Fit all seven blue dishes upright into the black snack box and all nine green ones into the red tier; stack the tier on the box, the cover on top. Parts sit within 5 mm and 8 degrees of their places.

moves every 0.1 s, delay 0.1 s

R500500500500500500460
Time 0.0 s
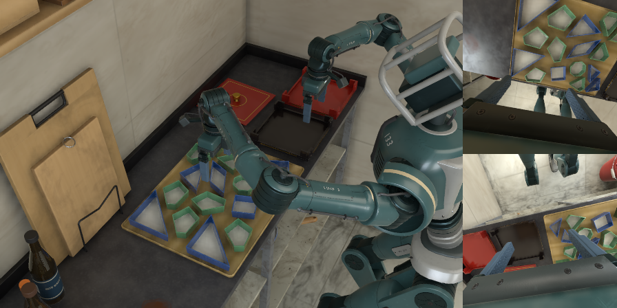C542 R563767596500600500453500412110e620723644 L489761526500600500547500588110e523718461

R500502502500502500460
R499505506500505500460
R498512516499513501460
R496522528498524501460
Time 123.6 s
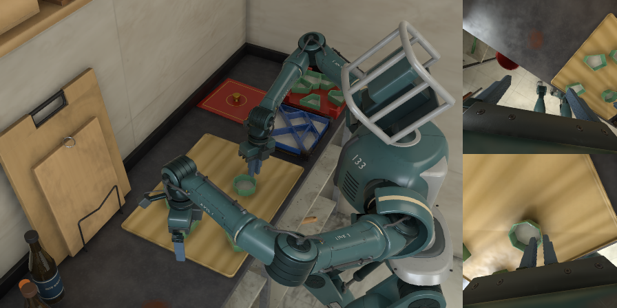C542 R517815575493600494580509559013e562735634 L472761463500600500511500599110e529717414

hold
hold
hold
R500503499
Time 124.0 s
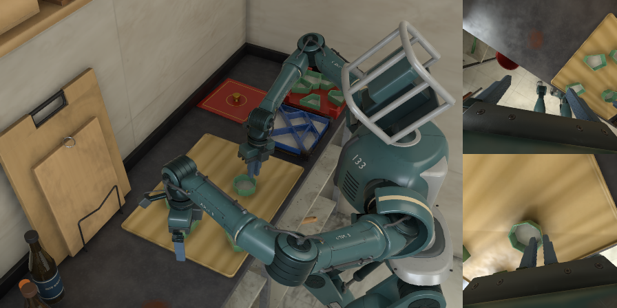C542 R517816575492600494580510559013e563735634 L472761463500600500511500599110e529717414

R501507499
R501514499
R500519500
R500516500
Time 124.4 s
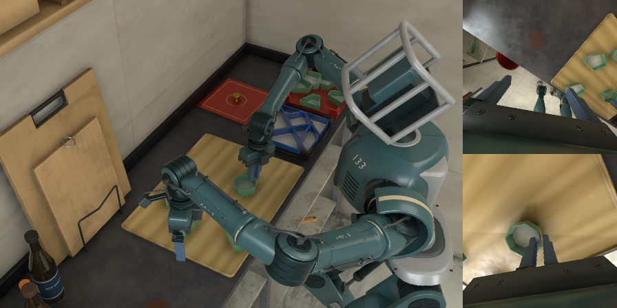C542 R517821574492600494580509559013e561737634 L472761463500600500511500599110e529717414

R500510500
hold
R500501500
R500500500500500500487
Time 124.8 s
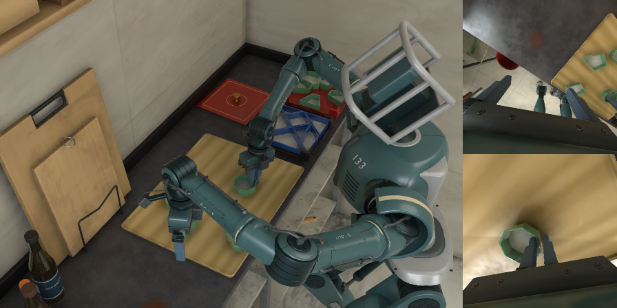C542 R517824574492600494580510559013e560738633 L472761463500600500511500599110e529717414

hold
hold
hold
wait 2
R500495500
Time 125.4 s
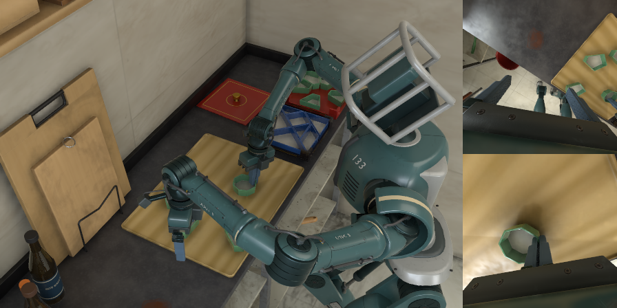C542 R517824574492600494580509559002e560738633 L472761463500600500511500599110e529717414

R500489500
R500478502500501500500
R503470506500503500500e513486506
R510468517500508500500
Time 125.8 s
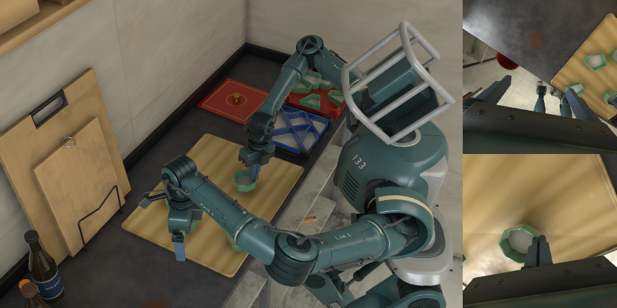C542 R517817575492600494581509558002e562737634 L472761463500600500511500599110e529717414

R518473528500514500500
R524483540500519500500
R529493548500523500500
R532499551500524499500
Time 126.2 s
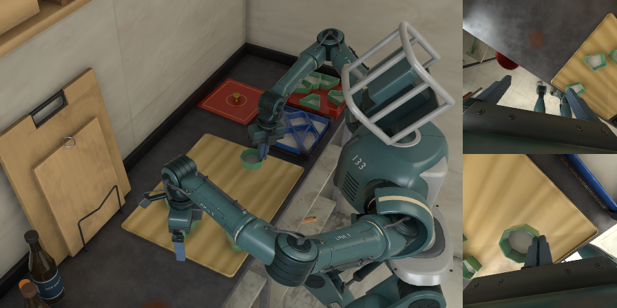C542 R526808589491600496592510538002e578735641 L472761463500600500511500599110e529718414

R532500551501525499500
R531500552501525500500
R532500552501525500500
R533500553501525500500e560526489
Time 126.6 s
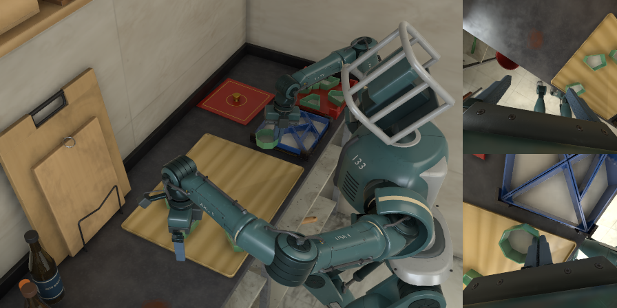C542 R541807614490600500599510497002e614747645 L472761463500600500511500599110e529718414

R532500552501525500500e552525485
R532501552500524499500e544522483
R532500552500524499500e537515483
R532500552501525500500e531513483
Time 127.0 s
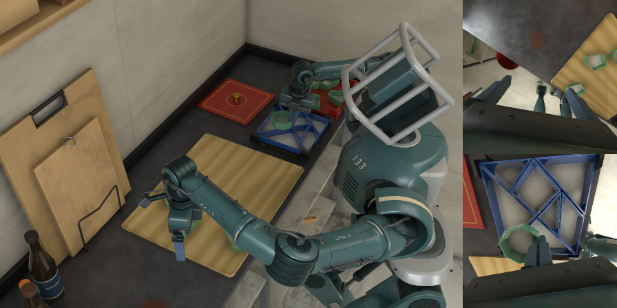C542 R553808633491600502594509466002e630755640 L472761463500600500511500599110e529718415

R533500552501525500500e526511484
R533499552501525500500e521508486
R532499552501525499500e514505490
R532499552501525499500e510503493
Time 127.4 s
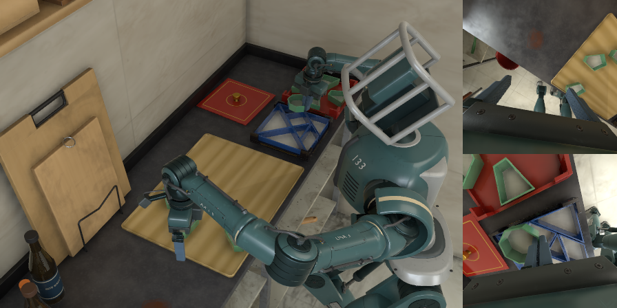C542 R567808655493600506575509434002e642760633 L472761463500600500511500599110e529718415

R532500552501524500500e507502495
R532500551501524500500e503500498
R530499549501524500500e497500502
R525502542501520500500
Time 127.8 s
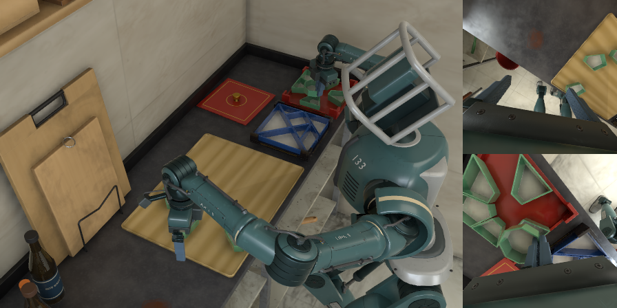C542 R583808679496600508542509410002e645761631 L472761463500600500511500599110e529718414

R518506531501515500500
R510509518501508500500
R504509508501503500500
R500506503
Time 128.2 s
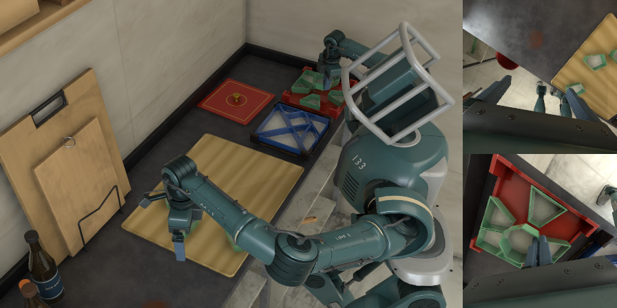C542 R588811688497600509528509405002e644760632 L472761463500600500511500599110e529718414

hold
R499501500500500500500
hold
hold
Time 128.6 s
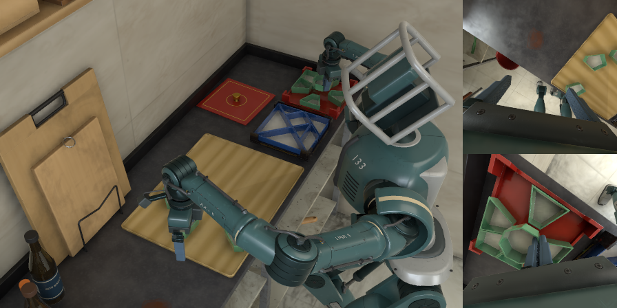C542 R588812688497600509528509404002e644760632 L472761463500600500511500599110e529718414

R500499500
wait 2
R498503501
R495507501
R495511501
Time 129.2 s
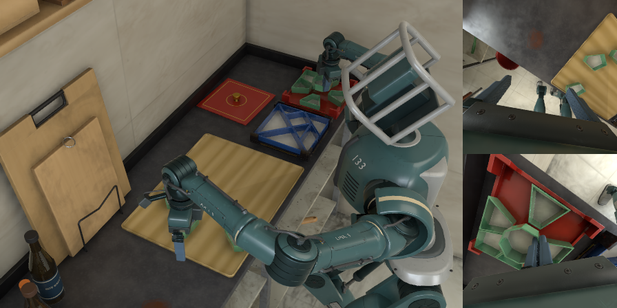C542 R587814689497600509528509404002e643760632 L472761463500600500511500599110e529718414

R498515500e497505501
R500517500e498506500
R501516500e499503500
R501512500500500500500e499502500
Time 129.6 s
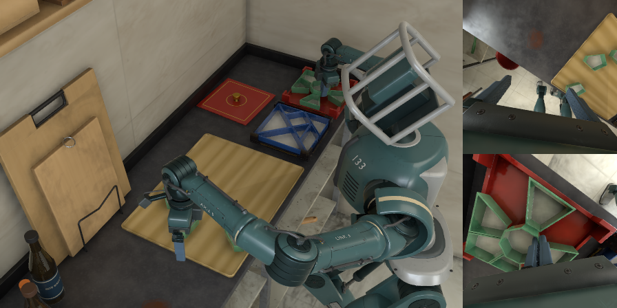C542 R587820689497600509528509404002e642762632 L472761463500600500511500599110e529718415

R500509500
R500504500
hold
hold
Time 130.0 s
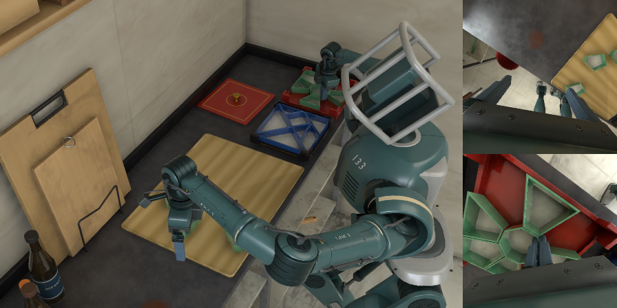C542 R587823689497600509528509404002e642762632 L472761463500600500511500599110e529717414

hold
R500500500500500500511
hold
hold
hold
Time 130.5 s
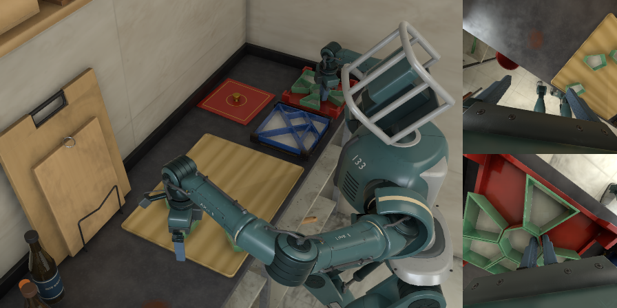C542 R587823689497600509528509404013e642762632 L472761463500600500511500599110e529718414

hold
R500495500
R500488499
R498478496500498500500
R495472491500496500500
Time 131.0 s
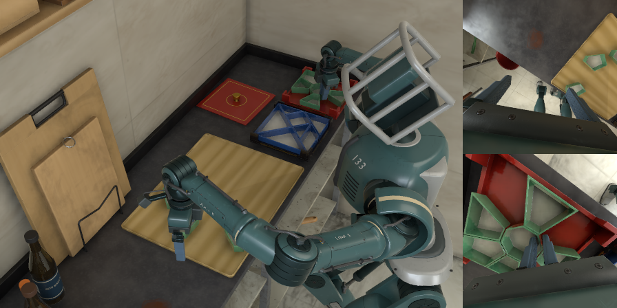C542 R587820689497600509528509404013e642762632 L472761463500600500511500599110e529718414

R489477477499492500500e505500497
R483488463499487500500e507505494
R478495453500483500500e508502494
R475499446500480500500e505500496
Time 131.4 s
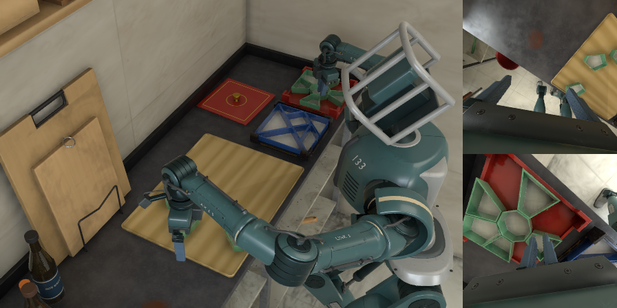C542 R582811679496600508539509409013e645761631 L472761463500600500511500599110e529718414

R474500444499480500500e502501498
R473501443499480500500e499500501
R473501444499479500500e494498505
R474501443499479500500e488495509
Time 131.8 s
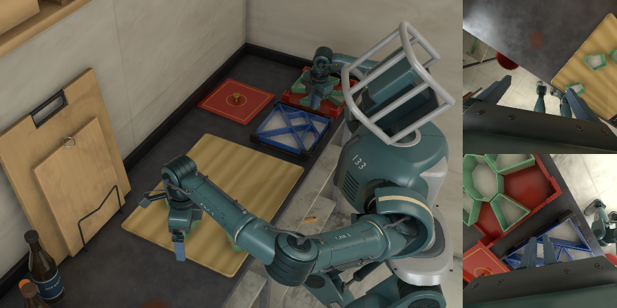C542 R570811653494600507567509427013e645761631 L472761463500600500511500599110e529717414

R473500442499479500500e484493513
R473500443499480500500e477493516
R474500443499480500500e469491518
R474501443499479501500
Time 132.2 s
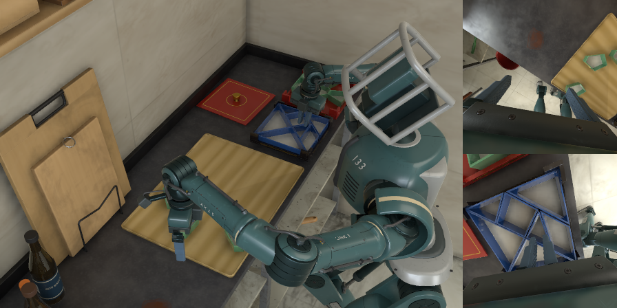C542 R560811631493600505585509447013e639759635 L472761463500600500511500599110e529718415

R473500444500479501500
R473500443499480500500
R473501442499480500500
R474501443499479500500
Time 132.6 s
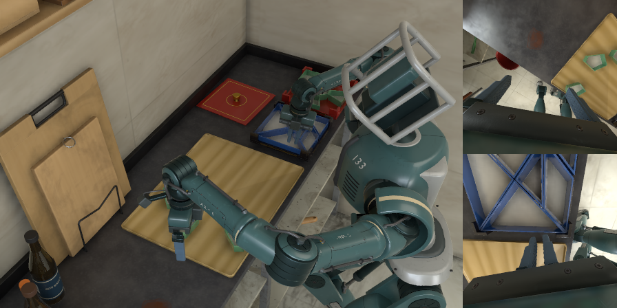C542 R548811604491600502597509479013e610746645 L472761463500600500511500599110e529717414

R474500442499479500500
R473500442499480501500
R473500442499480501500
R473500442499479500500
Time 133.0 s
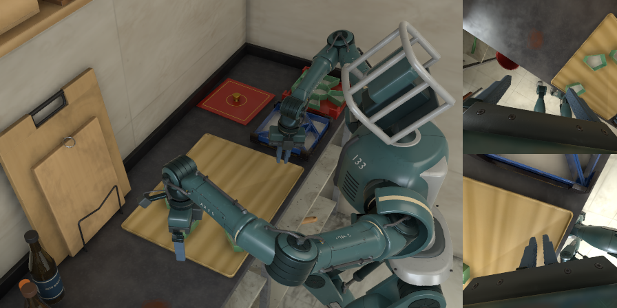C542 R539811582491600500599509506013e583736643 L472761463500600500511500599110e529717414

R473500442499479500500
R473500442499480500500e439491457
R473500442499480501500e447493454
R474499442499480501500e454498452
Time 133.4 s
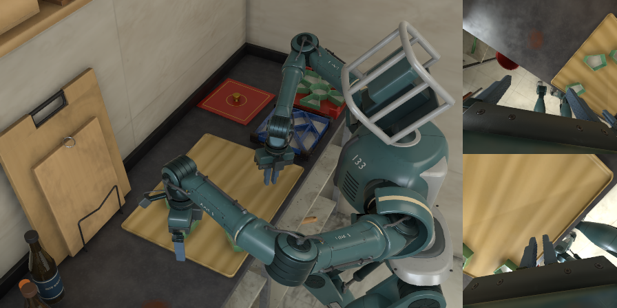C542 R526811555492600497592508539013e548731622 L472761463500600500511500599110e529718414

R474499442499479500500e460502451
R475500444499480500500e467503452
R478504451499483501500e474506456
R482507462499487501500
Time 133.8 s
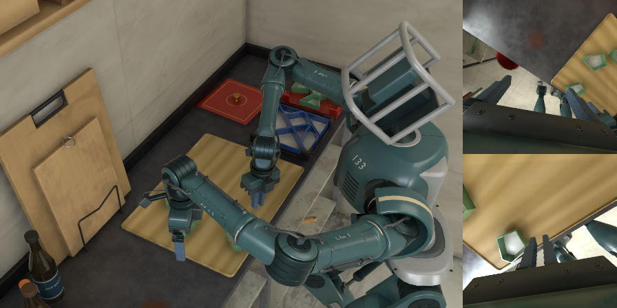C542 R517811534494600495578508562013e536731606 L472761463500600500511500599110e529718414

R488509477499492501500
R495510490499496500500
R498507498
hold
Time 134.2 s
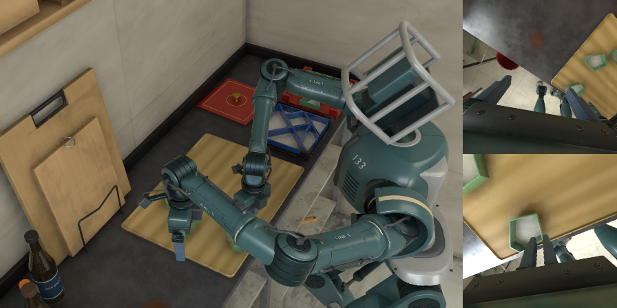C542 R512815522494600493568509572013e530735595 L472761463500600500511500599110e529717414

hold
R500500500
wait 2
R499503502500500501500
R498508503501500502500
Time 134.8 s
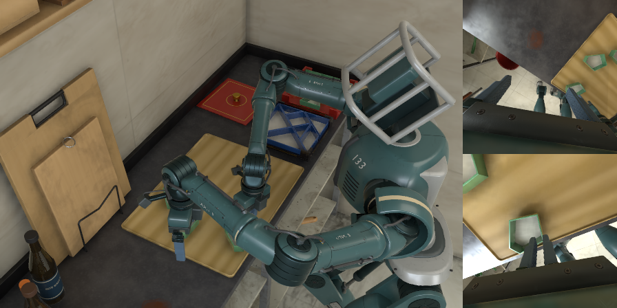C542 R512815523494600493568510572013e530736595 L472761463500600500511500599110e529717414

R499515502
R500520500
R500517500
R500510500
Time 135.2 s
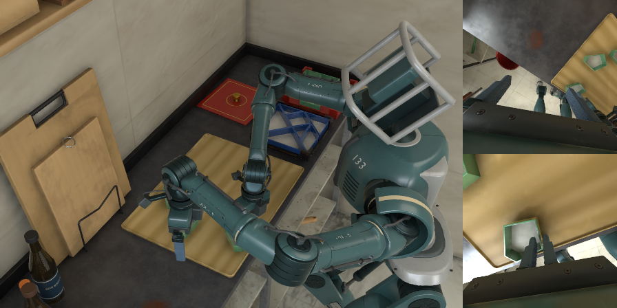C542 R511822523493600494568510572013e530738595 L472761463500600500511500599110e529717414

R500505500
hold
hold
R500499500500501500487
